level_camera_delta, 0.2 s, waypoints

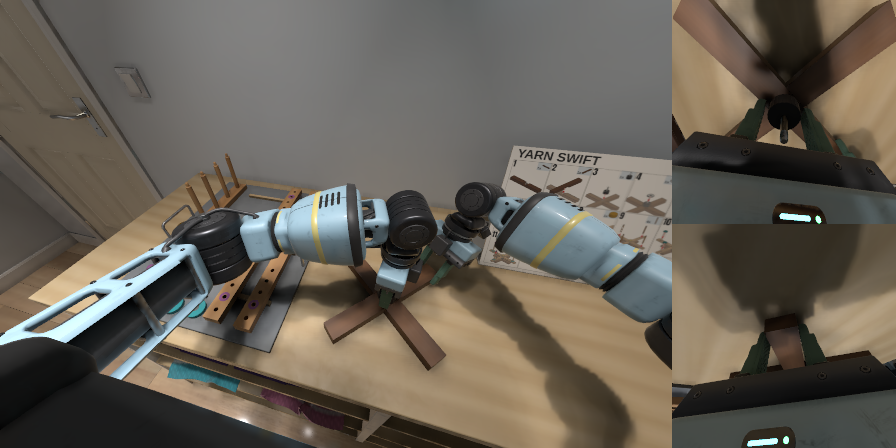R 227 466 327, -29 94 -16, 51 1 -86, 40. L 113 442 261, 0 100 -1, 40 1 91, 50. Base. Head 14 43. Camera 489, 0 68 73, 100 0 0

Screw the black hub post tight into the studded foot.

R500500500500500500499 L500499500500483500500 B500500500 E499499
